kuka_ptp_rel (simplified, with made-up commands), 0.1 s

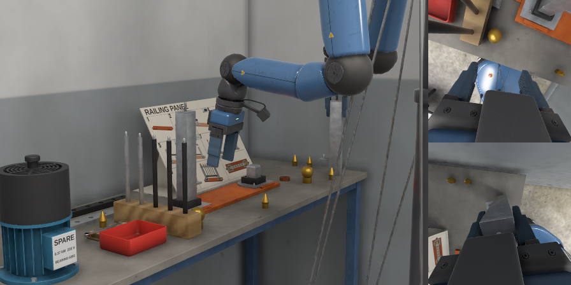R joints 43 12 87 -8 -86 30, 414 -562 217, 7 -25 -97, -96 -29 0, 45. L joints -10 -16 112 -3 -86 20, 370 177 182, 18 3 -98, 16 -99 0, 73. Torso joints 822. Base. Camera -531 1420 483, 59 -79 -17, -80 -59 -1

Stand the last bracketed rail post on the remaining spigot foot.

R: PTP_REL {A1 -0.06, A2 0.00, A3 2.46, A4 0.05, A5 -2.35, A6 -0.52}
R: GRIP(34.5)
L: PTP_REL {A1 0.16, A2 -0.12, A3 0.11, A4 0.07, A5 0.07, A6 -0.15}
